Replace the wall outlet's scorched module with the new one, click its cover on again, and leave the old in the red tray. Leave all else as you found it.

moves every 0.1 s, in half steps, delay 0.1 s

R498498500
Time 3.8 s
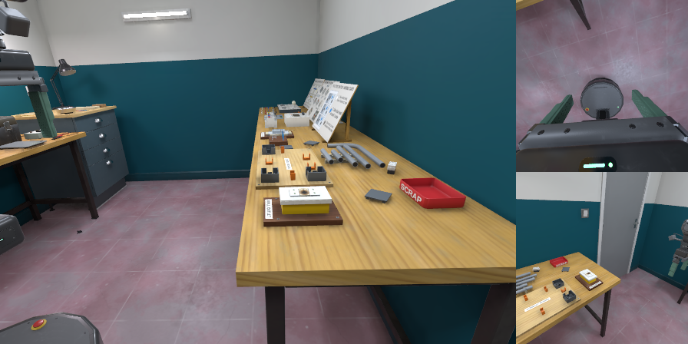C521 R405524342500600500480500402110e323432371

B502501500
B507503502
B515507503
R502502502 B523510505
B530513506
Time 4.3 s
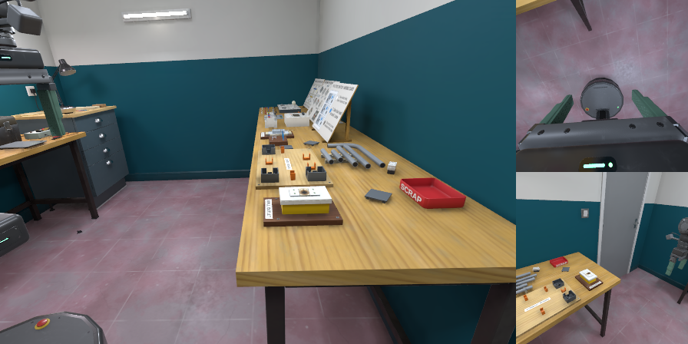C521 R409523343500600500481500402110e327432372

B536516508
B541519509
B546522510
B551524510
B556525511
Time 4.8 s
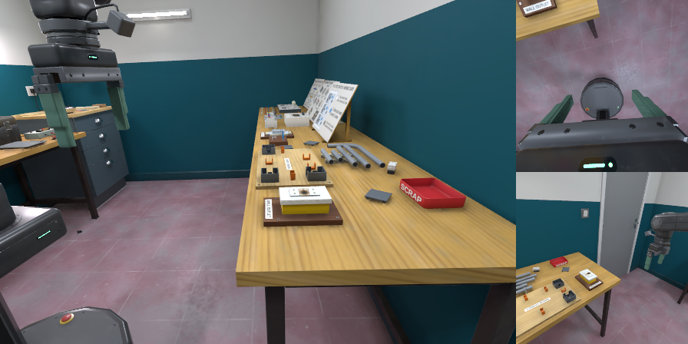C521 R435524354500600500484500401110e349432379

B559526513
B561528513
B562529513
B562529513
B562529514
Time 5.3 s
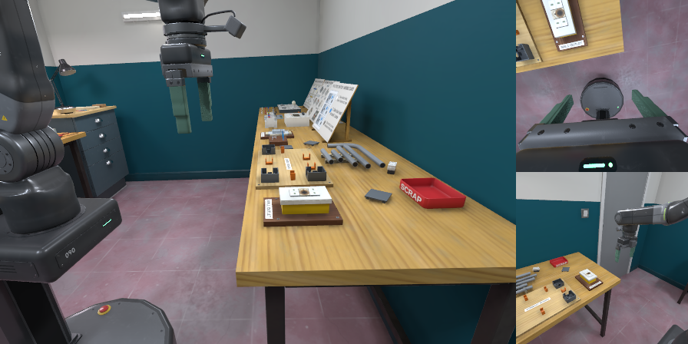C521 R472524370500600500489500401110e384432390

B561528513
B560527513
B557526512
B553524511
B548522510
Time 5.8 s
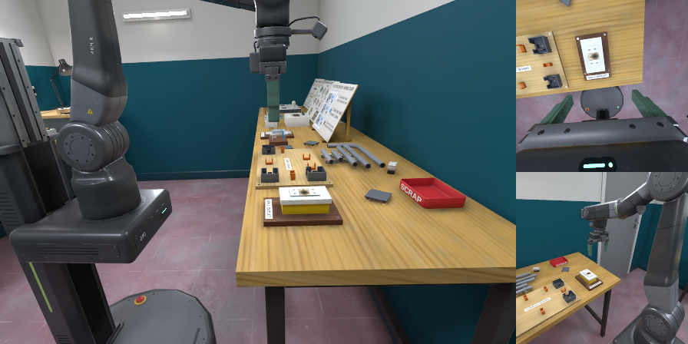C521 R511524390500600500494500400110e426432407

B543520509
B538518508
B532515507
B525511506
B518508504
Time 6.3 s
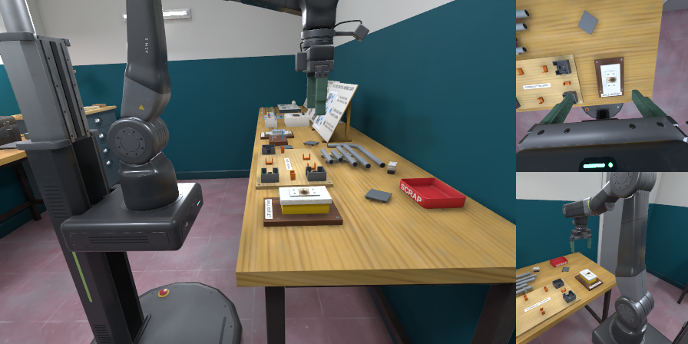C521 R530524401500600500497500400110e443432415

B511505502
hold
hold
R496502498500500500486
R490520490
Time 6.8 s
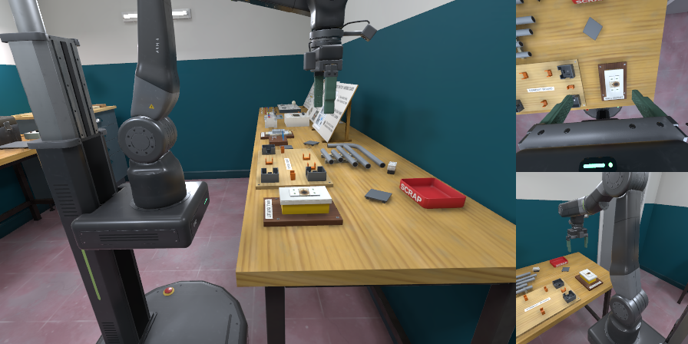C521 R534524403500600500498500400110e449432418

R482540480
R470562470
R463580465
R465592467500498498500
R474596474
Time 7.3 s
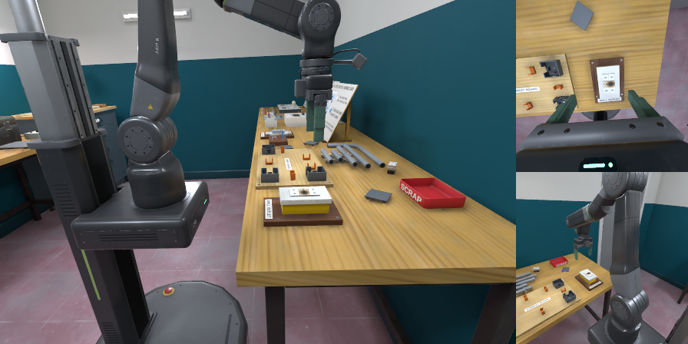C521 R527540396500600500498500400096e450433416

R482596484
R488590490
R494568494
R498542498
R498518502
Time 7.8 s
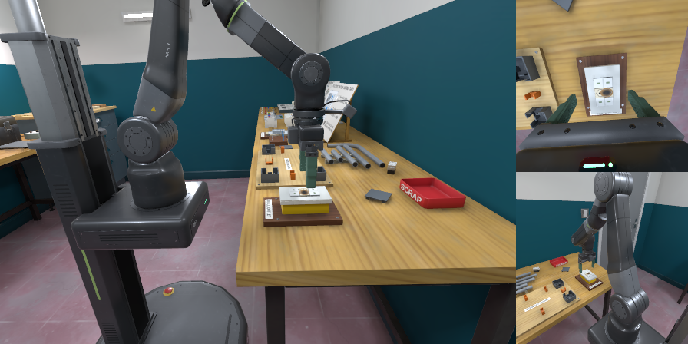C521 R524563393500600500499500400096e463437414

R498504502
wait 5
R498498500
hold
hold
R492520498
R486542494
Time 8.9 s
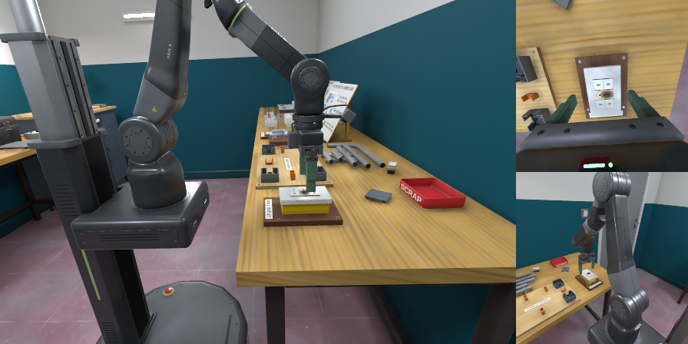C521 R524564393500600500499500400096e464438414

R490546494
R496536498
R498520500
hold
hold
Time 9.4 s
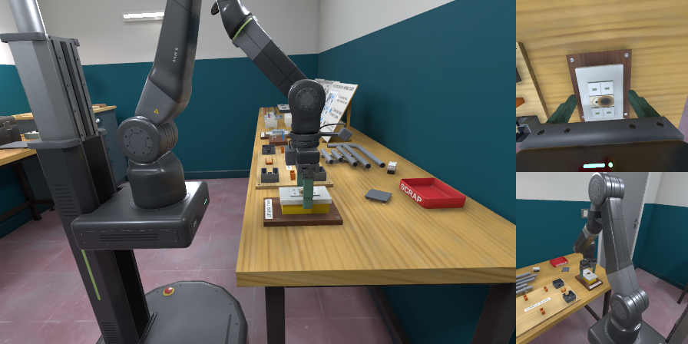C521 R522574392500600500498500400096e471441413

R498498502500500500460
R498500502500500500460
R498500500500500500460
hold
hold
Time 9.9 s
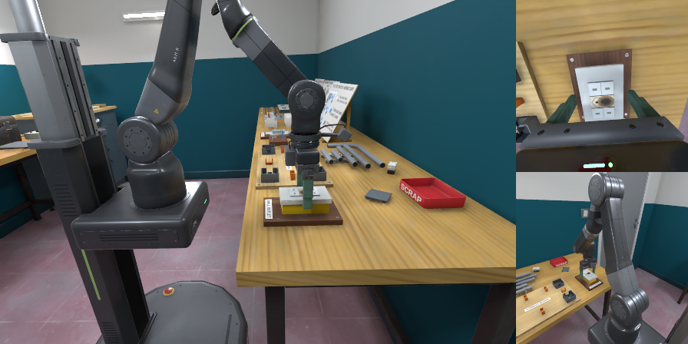C521 R522574392500600500499500400086e472441413

R498498500500500500460
R498498500500500500490
R498498500500500500490
R498498500500500500490
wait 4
R498490502
R498480502
R498464500
R498460496
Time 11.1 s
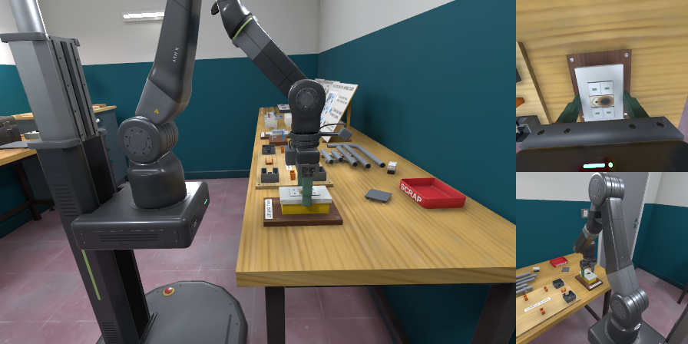C521 R522573392500600500499500400073e470440413

R500466476
R499472452
R497482428
R497494414
R499504408
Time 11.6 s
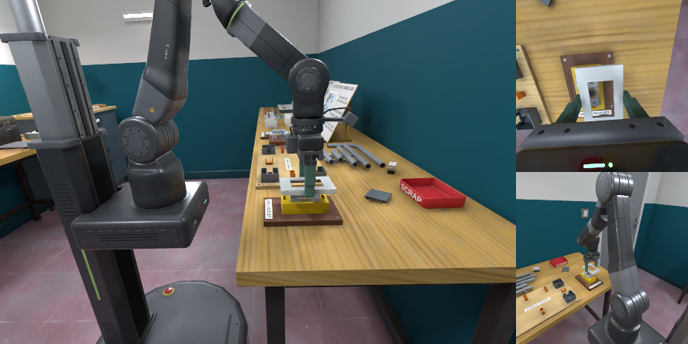C521 R522565382500600500499500400073e465438409

R497512412
R497536428
R499560446
R498568470
R498562490
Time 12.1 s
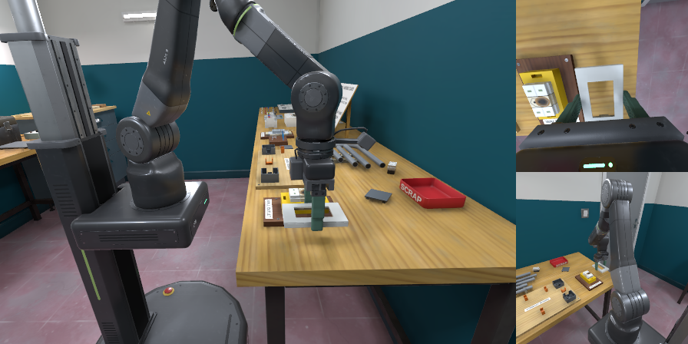C521 R522575359500600501499501400073e476446395

R498542498
R498524502
R498510502
hold
hold
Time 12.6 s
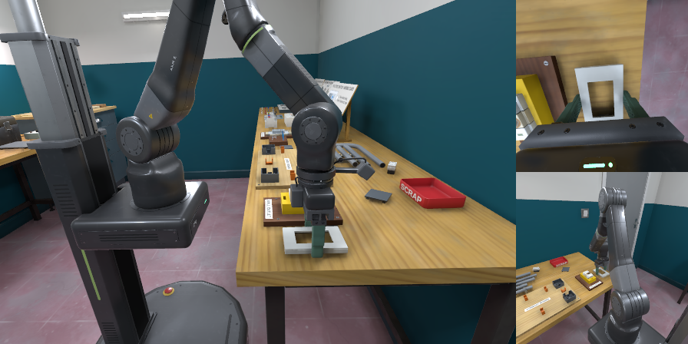C521 R522583359500600500499500400073e481449393

R498500502500500500512
hold
hold
hold
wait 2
R498488500
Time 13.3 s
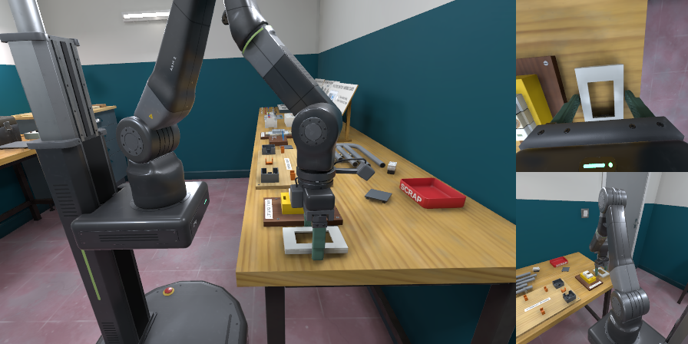C521 R522583359500600500499500400085e481449393

R498472500
R498452502
R498434502
R498432518
R499446544
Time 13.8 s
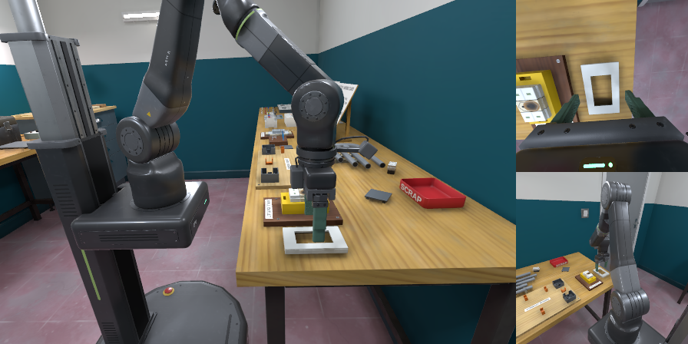C521 R522572359500600500498500400085e474445396

R501466570
R499486584
R499498590
R499500590
R499510580
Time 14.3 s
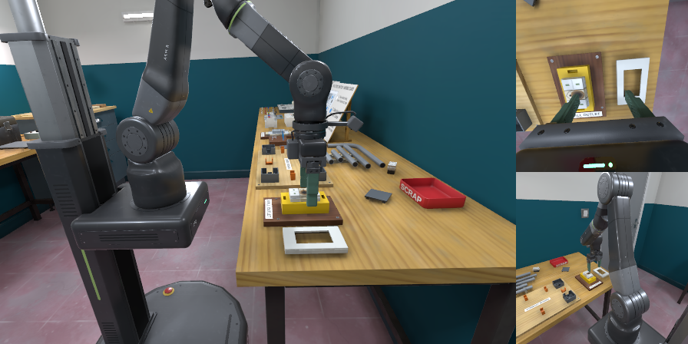C521 R522566380500600500499500400085e467439407

R499526564
R499534540
R500530516
R498520502
R498508500
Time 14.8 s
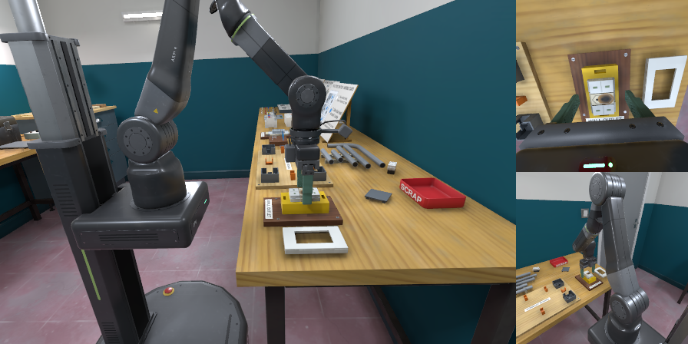C521 R522573392500600500499500400085e471440413

hold
hold
R500498500500500500460
R500498500500500500460
R498500500500500498460
hold
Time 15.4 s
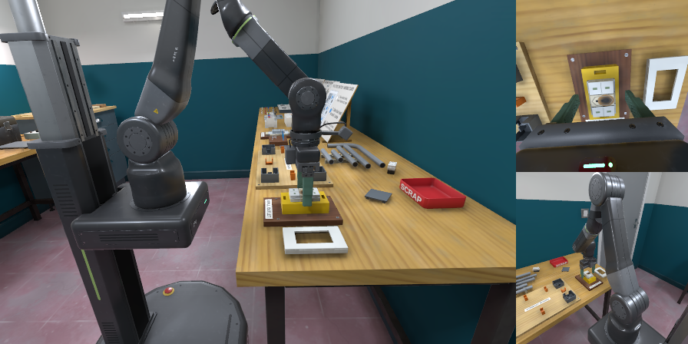C521 R522573392500600500499500400083e471441413

R498498500500500500460
R498498500500500500460
R498498502500500500490
R498498502500500500490
R498496502500500500490
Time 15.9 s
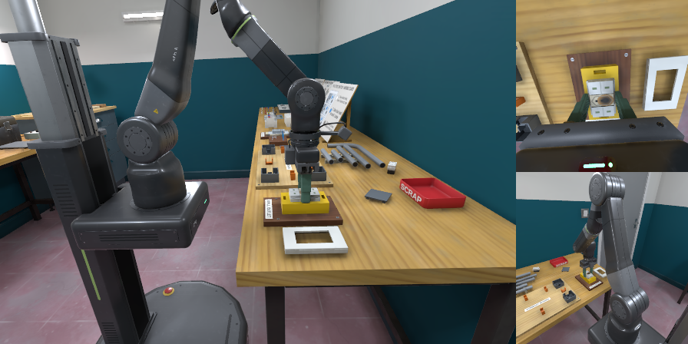C521 R522574392500600500499500400047e471440413

R498488502
R498476502
R498454502
R504436502
R530446506500502500500
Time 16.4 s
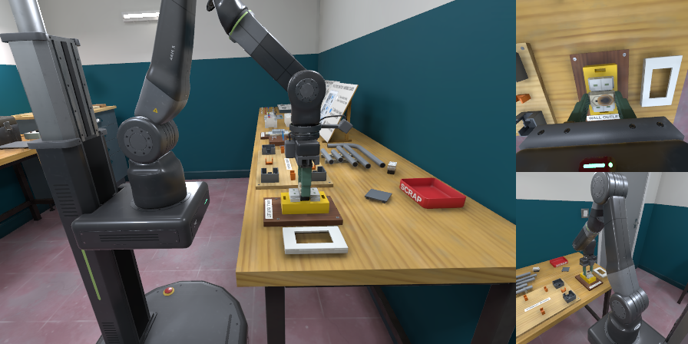C521 R522567392501600500499500400047e467439413

R562466511500506502500
R584482515500508502500
R594494515500510500500
R598500516500512498500
R596500517500512498500
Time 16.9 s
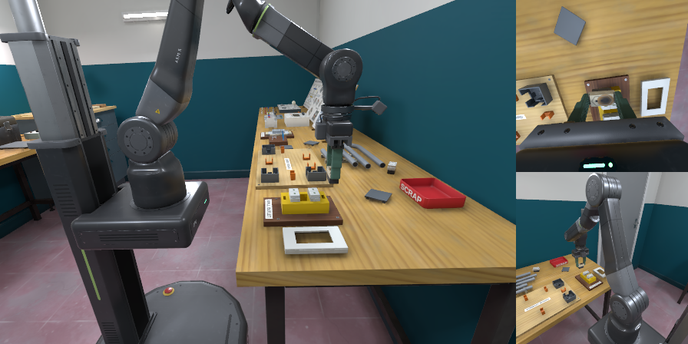C521 R543561395499600500491500400047e473441415

R596500517500512498500
R596500517500514498500
R596498517500514498500
R596498517500514498500
R596500517500512500500
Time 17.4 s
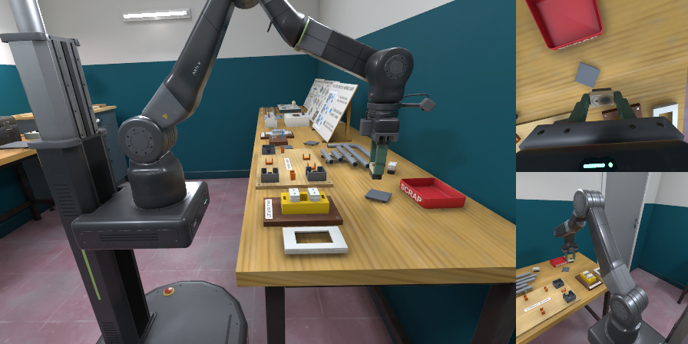C521 R573561400500600500477500403047e494456417

R596500517500512500500
R596498517500512498500
R596500517500512498500
R588516515500512498500
R578532511500510498500
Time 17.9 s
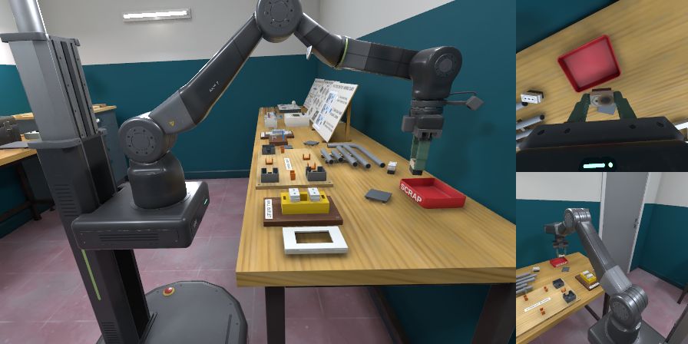C521 R600563405500600500466499406047e512477419

R548538507502506498500
R518538504
R502520500500502498500
hold
hold
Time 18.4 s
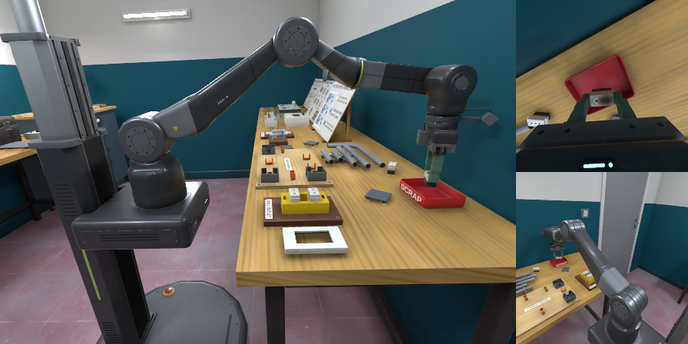C521 R607570406500600500463500407047e518486420

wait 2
R498510500
R498524500
R498532500
R498532500
R498526500
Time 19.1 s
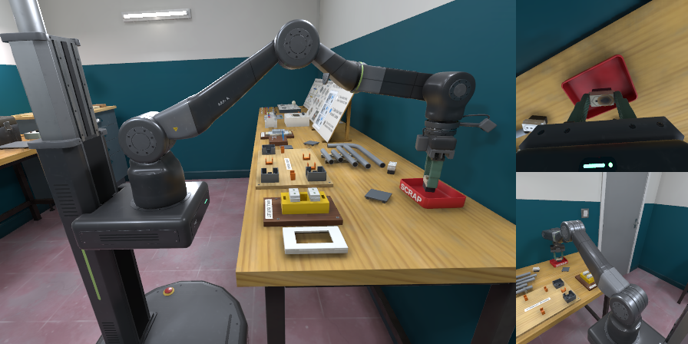C521 R607575406500600500463500407047e519488420

R498516500
hold
hold
R498500500500500500513
hold
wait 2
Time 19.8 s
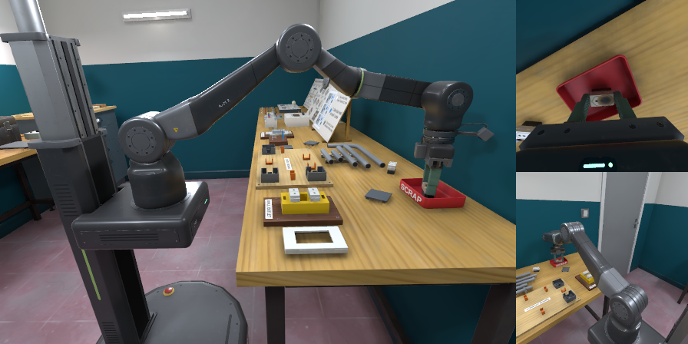C521 R607579406500600500463500407047e520489420

hold
hold
R498492500
R498474500
R498454504
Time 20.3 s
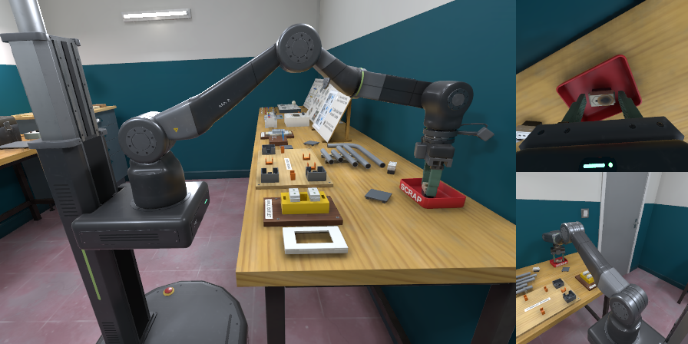C521 R607577406500600500463500407060e519489420

R496450526500502500500
R497460552500504500500
R497476576500508500500
R495492586500510500500
R495498592500512500500
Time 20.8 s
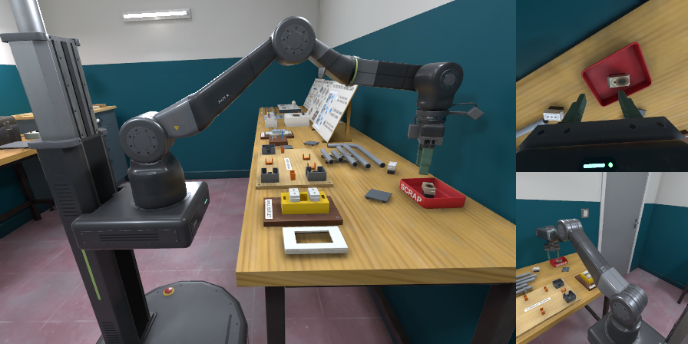C521 R606569421500600500458500409060e517485428

R495498592500514500500
R495500592500512500500
R495500590500512500500
R495504586500510500500
R495510576502508500500
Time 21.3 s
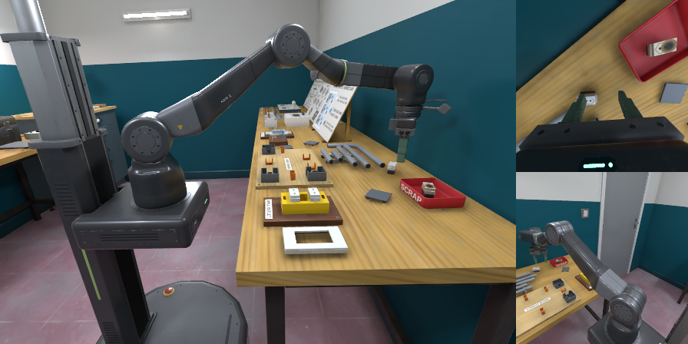C521 R606569444500600499448499415060e516486438

R499520546
R498526514
R498516500
R498504498
hold
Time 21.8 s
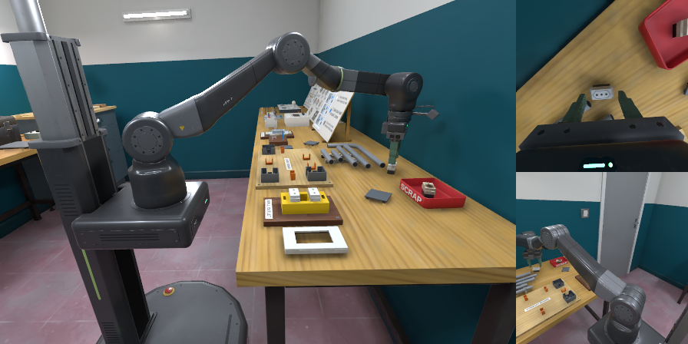C521 R606574453500600500446500416060e516490444

R498498498
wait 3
R496498496
hold
R498496498
hold
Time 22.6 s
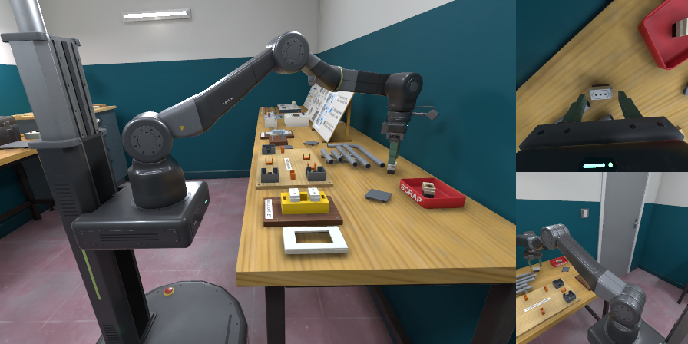C521 R605574452500600500446500416060e516490444

hold
R500514500
R500528500
R500528500
R498518500
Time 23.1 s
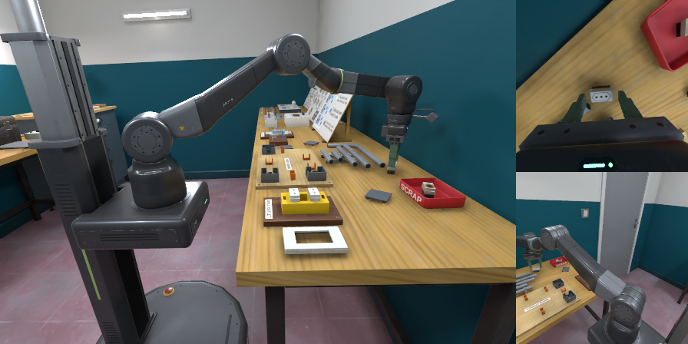C521 R606577453500600500446500416060e517491444

R498508500
R498502498
R498498498
hold
R498498500500500500460
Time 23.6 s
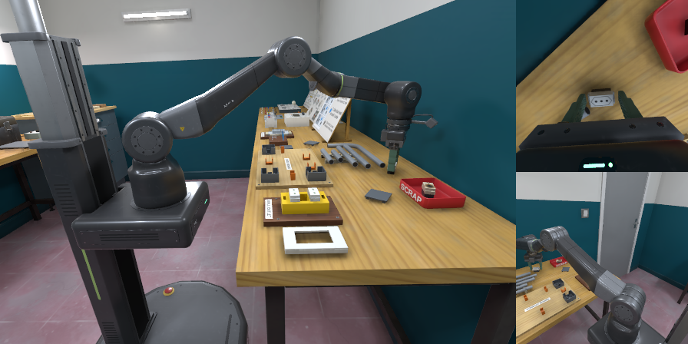C521 R606580453500600500446500416060e518492444

R498498498500500500460
R498498498500500498460
hold
R498498500500500500460
R498498500500500500490
R498496498500500500490
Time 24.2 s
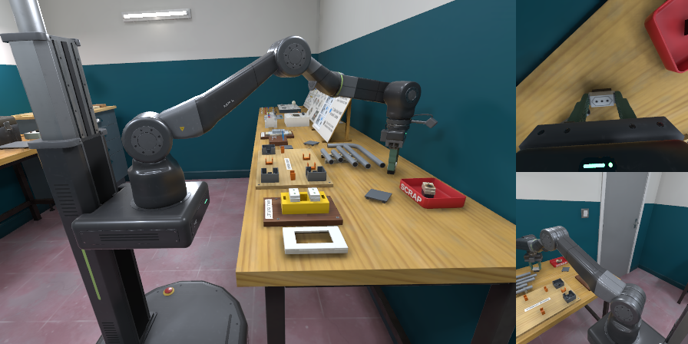C521 R606580453500600500446500416047e517492444

R498486498500500500490
R498474498
R494454496
R488440492
R468432477500494500500
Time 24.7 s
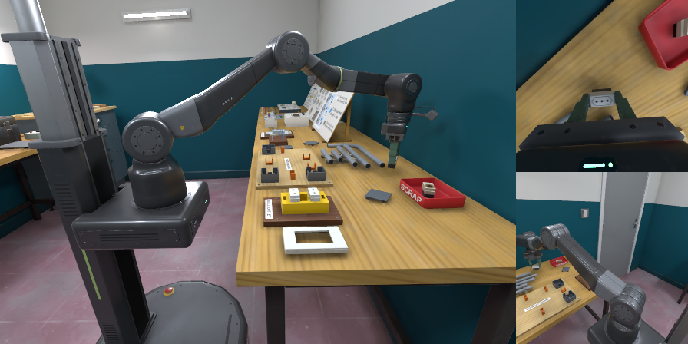C521 R605571452501600500446500416047e515487443

R447436461500490500500
R431454449500488500500
R421480441500486502500
R417494439500484502500
R417498439500484500500
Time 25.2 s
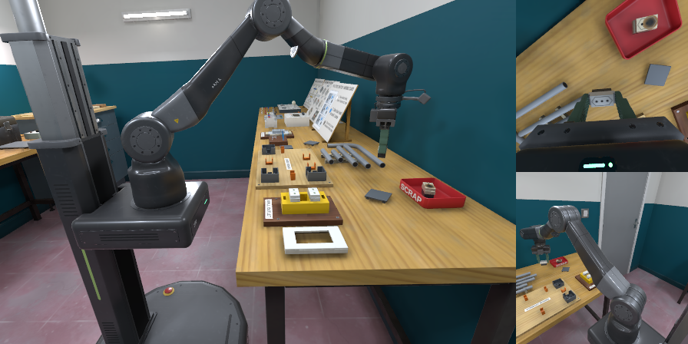C521 R588562440500600500456500410047e504469437

R415498439500484500500
R415498439498484502500
R417498437498482502500
R417498439500482500500
R415498439500484500500
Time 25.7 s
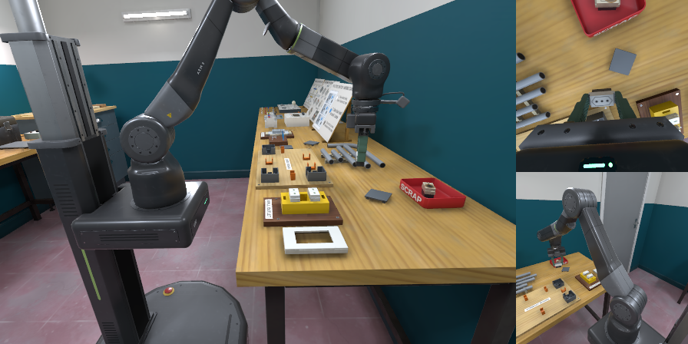C521 R563562421501600500473500404047e486450426

R415498439500484502500
R417498439500482502500
R417498439500482500500
R417498439498484500500
R417498441498486500500
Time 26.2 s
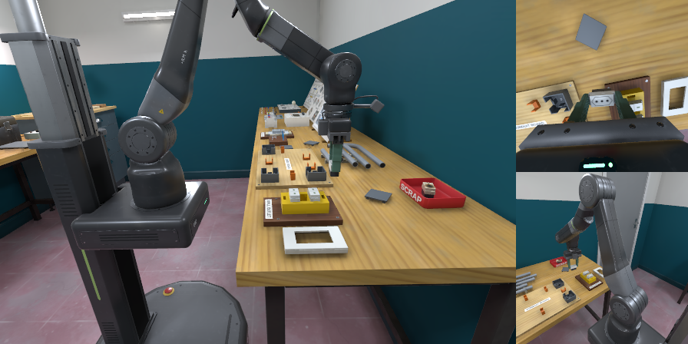C521 R542561406501600501487501401047e475442420

R419500441500486500500
R423502445500488500500
R441510459498492502500
R464518477498496502500
R486512490500498500500
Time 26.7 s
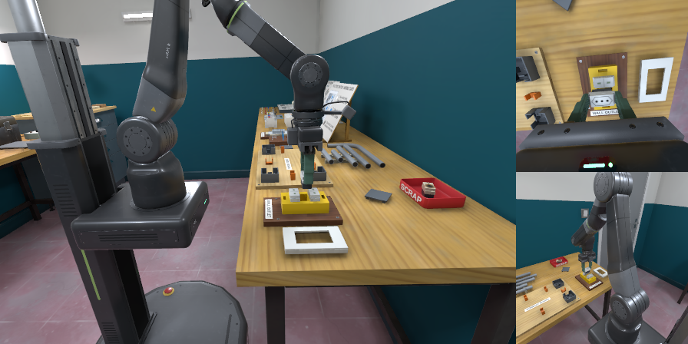C521 R522564392500600500498500400047e463437414

R496502498
R498498500
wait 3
R500500502
R502500502
hold
